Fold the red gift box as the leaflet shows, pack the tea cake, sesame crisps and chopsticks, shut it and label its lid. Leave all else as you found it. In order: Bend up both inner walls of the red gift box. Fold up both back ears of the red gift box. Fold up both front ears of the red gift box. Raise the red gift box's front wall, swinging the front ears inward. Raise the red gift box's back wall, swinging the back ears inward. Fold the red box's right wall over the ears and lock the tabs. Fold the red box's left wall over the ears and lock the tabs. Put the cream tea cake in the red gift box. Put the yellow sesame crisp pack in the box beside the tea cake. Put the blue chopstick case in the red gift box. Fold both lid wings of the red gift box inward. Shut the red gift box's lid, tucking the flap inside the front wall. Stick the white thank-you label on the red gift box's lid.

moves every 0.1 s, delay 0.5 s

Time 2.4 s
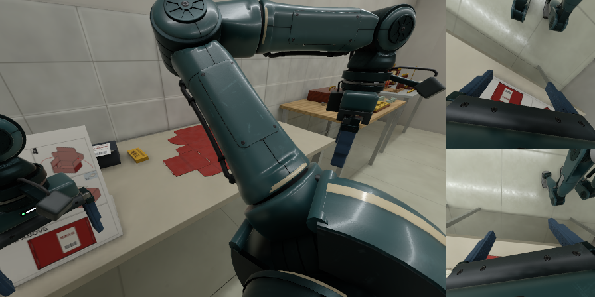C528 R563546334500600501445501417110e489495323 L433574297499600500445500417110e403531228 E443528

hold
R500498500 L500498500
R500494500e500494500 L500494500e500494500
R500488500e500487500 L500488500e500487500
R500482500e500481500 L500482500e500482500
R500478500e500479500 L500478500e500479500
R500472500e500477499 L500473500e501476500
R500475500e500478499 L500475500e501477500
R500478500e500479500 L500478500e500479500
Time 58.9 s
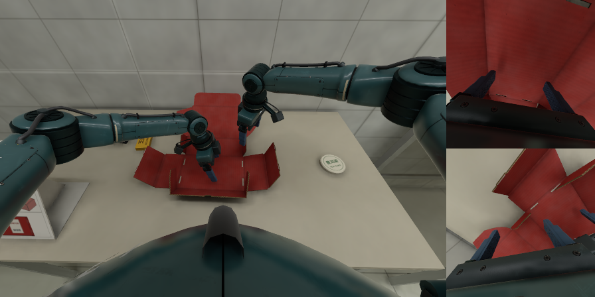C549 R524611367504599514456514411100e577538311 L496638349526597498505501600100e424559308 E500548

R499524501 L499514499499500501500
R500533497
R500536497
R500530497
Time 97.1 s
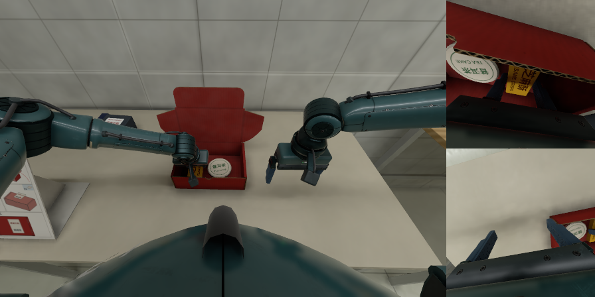C549 R547609316500600500400500500104e612526290 L476638354501591541400500502053e415550307 E500548

L500484501e498488501
L500466501e495478501
L500453500e491472499
L498449497499499500500e487470497
L491448492498498500500e483469492
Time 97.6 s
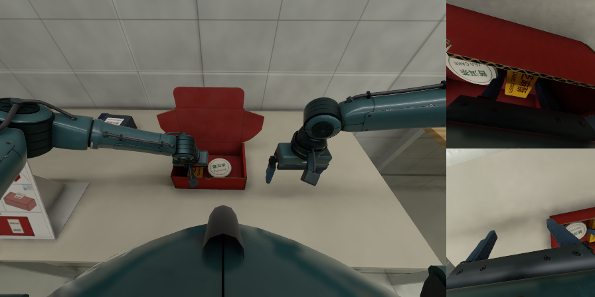C549 R547609316500600500400500500104e612526290 L476639354501591541400500502064e415551307 E500548

L484452484497497500500e477470487
L477459475496496500500
L473464469494495500500
L470467467494495499500
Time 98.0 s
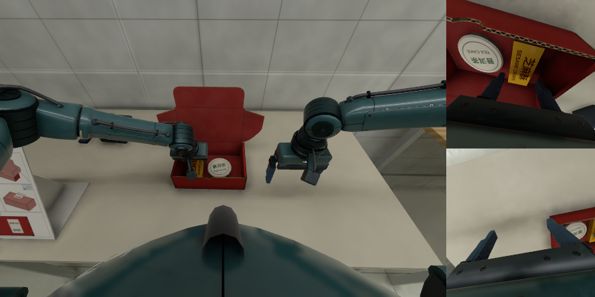C549 R547608316500600500400500500104e612526290 L476624354501591541400500502064e411540307 E500548

L469467466494495499500
L469467466493494500500
L471469467493494500500
L476475473495495500500e479490473
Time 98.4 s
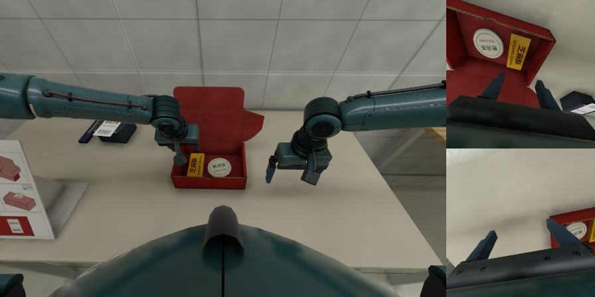C549 R547608316500600500400500500104e612526290 L468605346499593537400500498064e400529300 E500548

L482483481496497500500
L490491490
hold
hold
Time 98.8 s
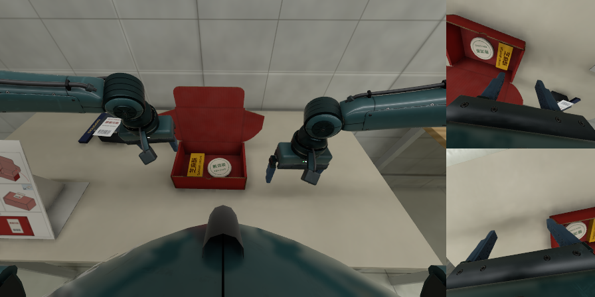C549 R547608316500600500400500500104e613526290 L455591332498596528401501490064e387524287 E500548

hold
B500501499
B499503498
B499507497
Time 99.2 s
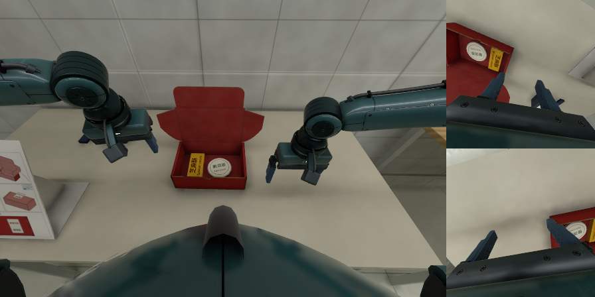C549 R547608316500600500400500500104e613526290 L449584325497597524401501486064e382522281 E500548

B499511495
B499515493
B498518491
B498522489
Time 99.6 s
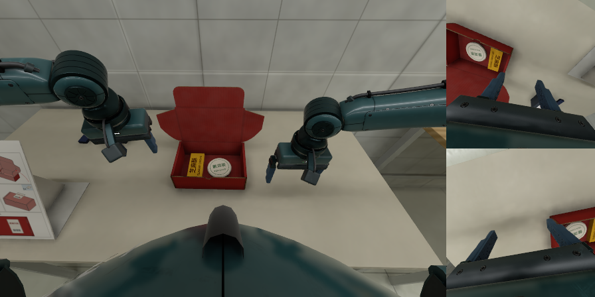C549 R547608316500600500400500500104e612526290 L449584325497597524401500486064e382522281 E500548

B498525488
B498528487
B497531486
B497533484
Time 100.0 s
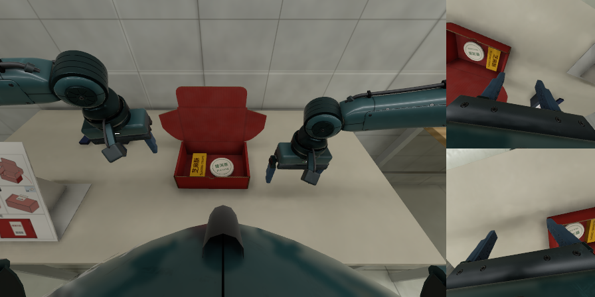C549 R547608316500600500400500500104e612526290 L449584325497597524401500486064e382522281 E500548

B497535483
B497536482
B497538482
B497540481
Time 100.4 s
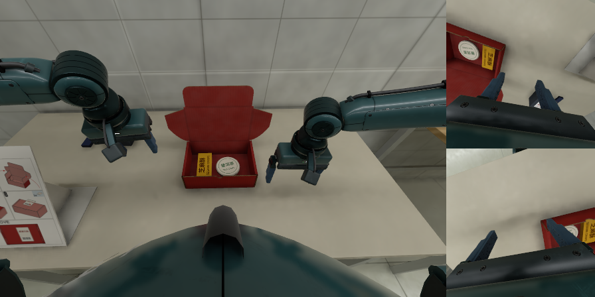C549 R547608316500600500400500500104e612526290 L449584325497597524401500486064e382522281 E500548

B497540481
B497540480
B497540481
B497540481
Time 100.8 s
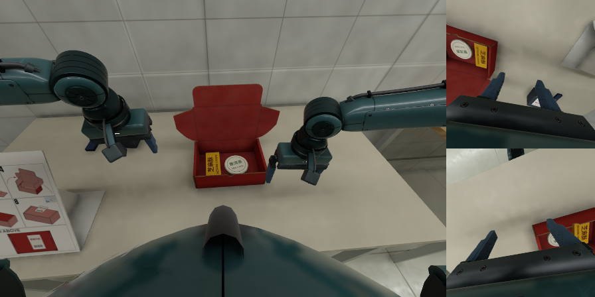C549 R547608316500600500400500500104e612526290 L449584325497597524401500486064e382522281 E500548

B497539482
B497538482
B497536482
B497534483
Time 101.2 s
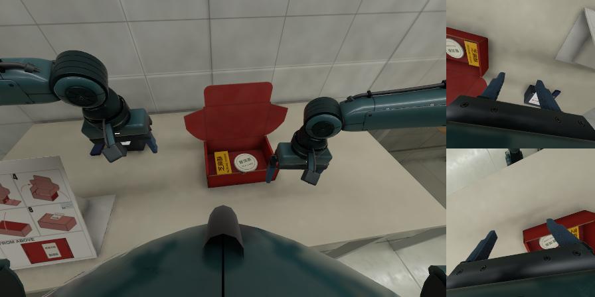C549 R547608316500600500400500500104e612526290 L449584325497597524401500486064e382522281 E500548

B498532484
B498530486
B498527487
B498524489
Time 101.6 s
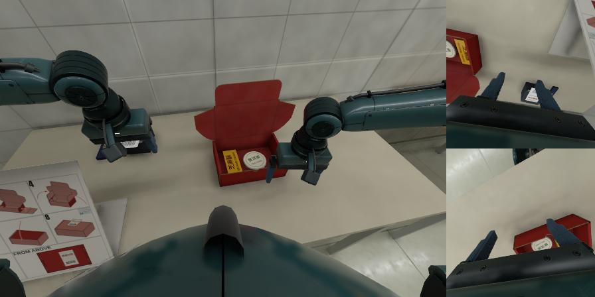C549 R547608316500600500400500500104e613526290 L449584325497597524401500486064e383522281 E500548

B498520490
B498517492
B499513493
B499510495
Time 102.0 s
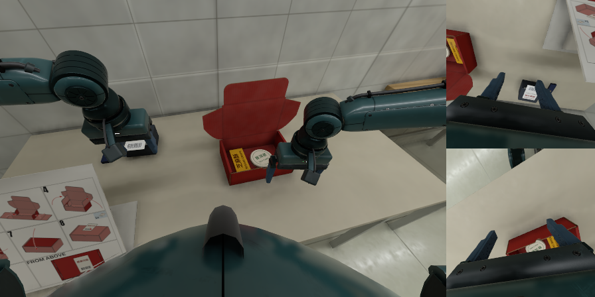C549 R547608316500600500400500500104e613526290 L449584325497597524401500486064e383522281 E500548

B499506497
hold
hold
hold
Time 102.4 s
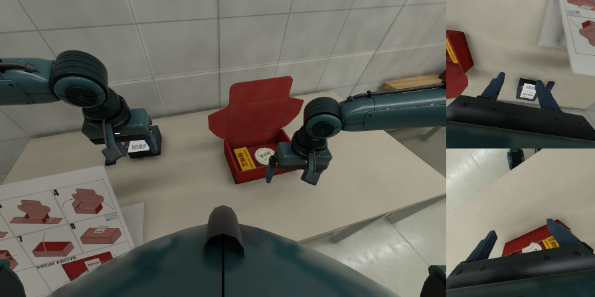C549 R547608316500600500400500500104e613526290 L449584325497597524401500486064e383522281 E500548

hold
hold
L485506511500499500500
L470513522
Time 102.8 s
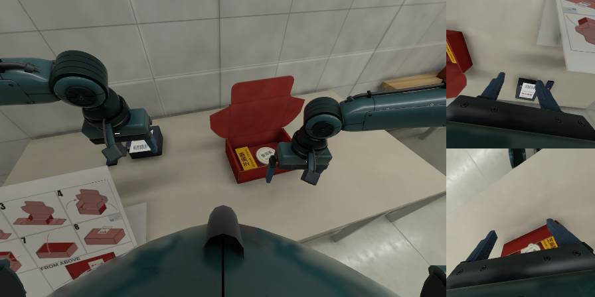C549 R547608316500600500400500500104e613526290 L449584325497597524401500486064e382522281 E500548

L458519530499498500500
L454520534499498500500
L453520536500498500500
L452521536500497500500e497508497
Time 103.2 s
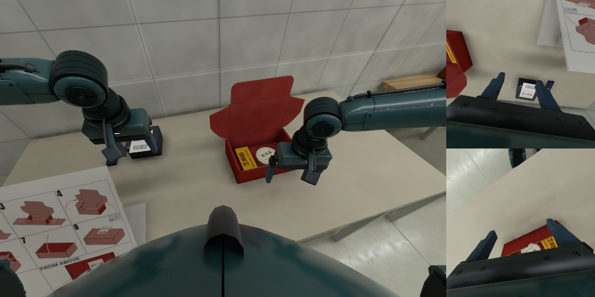C549 R547608316500600500400500500104e612526290 L447585327497597524401500486064e381523280 E500548

L451521536500497500500e500505501
L451520536500498500500
L452520535500498500500
L452521536500497501500
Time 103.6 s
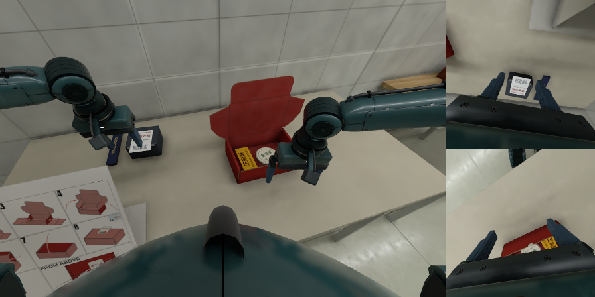C549 R547608316500600500400500500104e612526290 L429593340496597522401500483064e377529276 E500548

L453522536
L455525535500498500500
L466537526500498500500
L480548516500498500500e517523519
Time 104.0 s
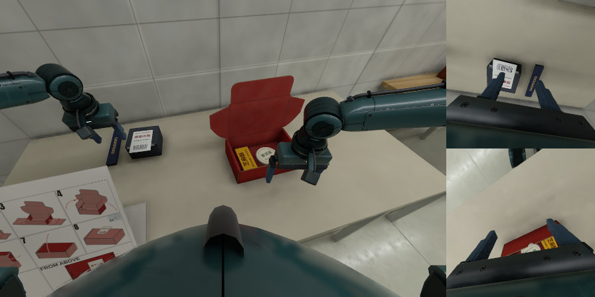C549 R547608316500600500400500500104e612526290 L408602355496598521402501479064e378532277 E500548

L491549508e515523515
L498538504501499501500e511518510
L501521501
L501507500
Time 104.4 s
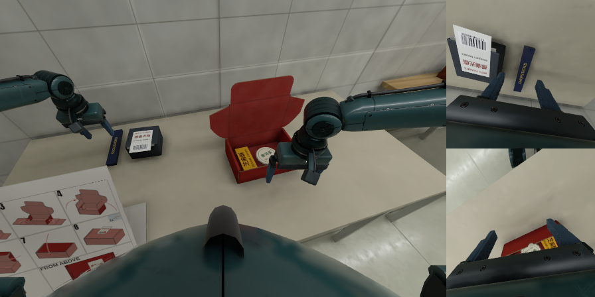C549 R547608316500600500400500500104e613526290 L390614369495598520403500476064e384539286 E500548

hold
L501500500
L501502500
L502512500500501500500
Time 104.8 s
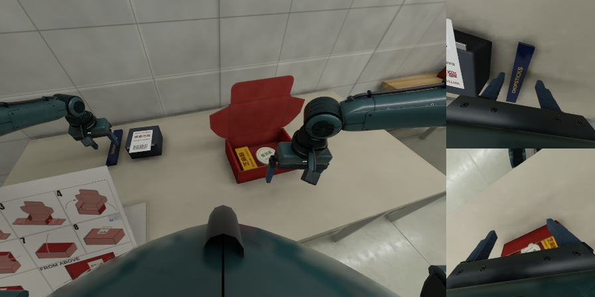C549 R547608316500600500400500500104e613526290 L388630371495598520403500475064e389546290 E500548

L503523500500502500488
L502525500
L500518500
L500511500
L500506500
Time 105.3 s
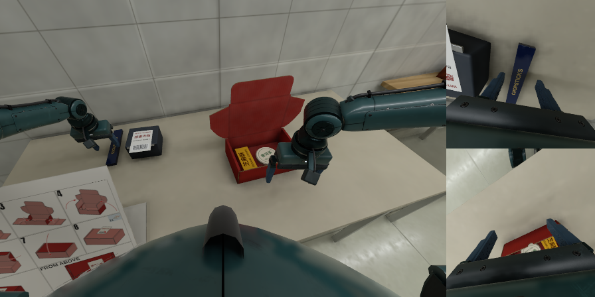C549 R547608316500600500400500500104e613526290 L388630371494598520403500475064e389547291 E500548

L500502500
hold
hold
hold
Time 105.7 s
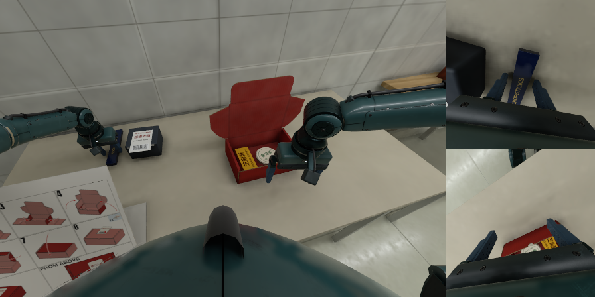C549 R547608316500600500400500500104e613526290 L388639371495598520403500476052e392552292 E500548

L500500500500500500497
hold
L500500500500500500497
hold
L500500500500500500497
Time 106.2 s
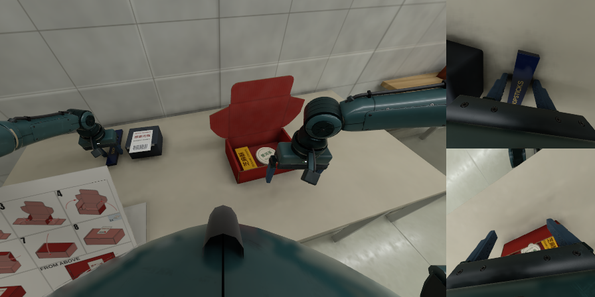C549 R547608316500600500400500500104e613526290 L388640371495598520403500476052e392553292 E500548

hold
L500500500500500500497
hold
L500500500500500500497
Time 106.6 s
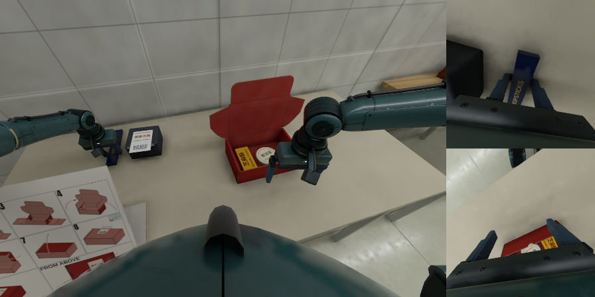C549 R547608316500600500400500500104e613526290 L388640371495598520403500476046e392553292 E500548

hold
L500500500500500500497
hold
L500500500500500500497
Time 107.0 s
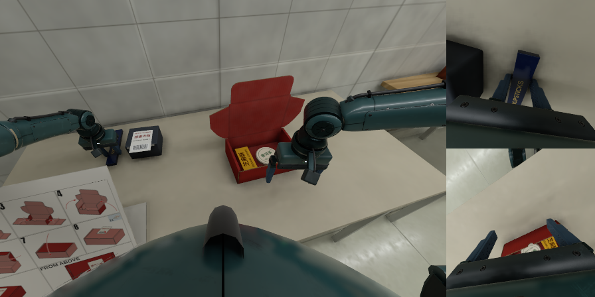C549 R547608316500600500400500500104e613526290 L388640371495598520403500476040e392553292 E500548

hold
L500500500500500500497
L500500500500500500497
hold
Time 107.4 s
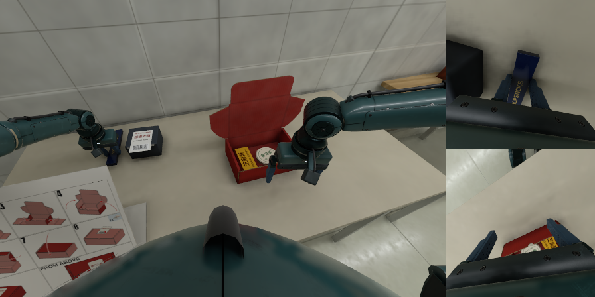C549 R547608316500600500400500500104e613526290 L388640371495598520403500476035e392553292 E500548

L500500500500500500497
hold
L500497500
L500483500
L500466500500501500500
L500452500500505499500e487472493
L502445500500509499500
L511447495500514500500
L523455488499518500500
L535467482499521500500
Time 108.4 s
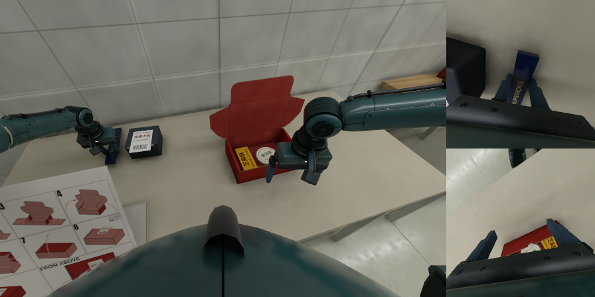C549 R547608316500600500400500500104e613526290 L388633371495598520403500477035e389549291 E500548

L543478478500523500500
L547486476500524499500e492490488
L548487475500524499500
L547488475499523499500
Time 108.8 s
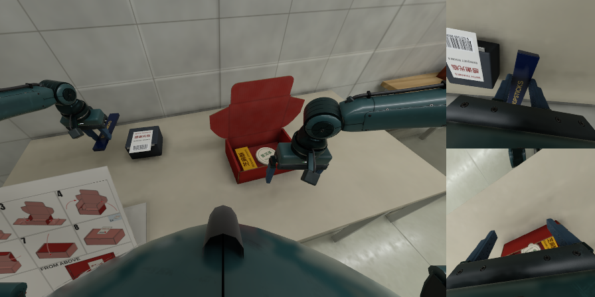C549 R547609316500600500400500500104e612526290 L393612368499598521400500496035e383538285 E500548

L547488476499523499500
L547488476500524499500
L546488475500524500500
L546487475500524500500e505492506
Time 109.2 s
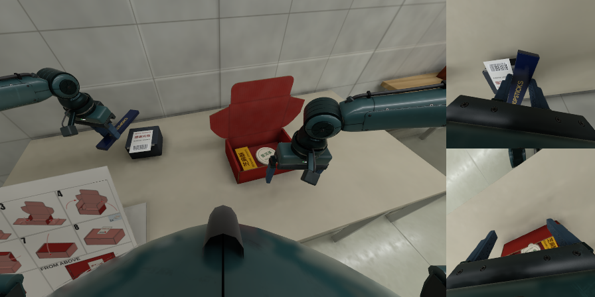C549 R547609316500600500400500500104e612526290 L412604359506598520404500530035e380534280 E500548

L547487475500524499500e507490508
L547487475500524499500
L546488475499523500500
L538489479499519500500
